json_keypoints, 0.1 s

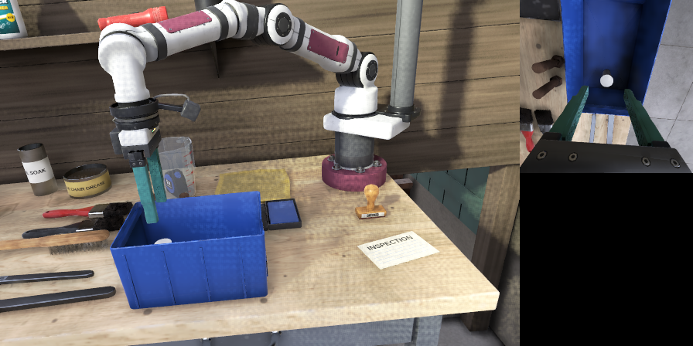R 556 -62 153, 0 0 -100, 71 71 0, 59. Camera 811 430 426, -66 -64 -40, -67 74 -8
{"arm": {"points": [555.2, -62.1, 273.2, 527.8, -90.2, 153.2, 583.3, -34.5, 153.3]}}

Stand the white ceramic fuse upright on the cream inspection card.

{"arm": {"points": [556.1, -62.3, 263.2, 528.8, -90.4, 143.2, 584.3, -34.7, 143.3]}}
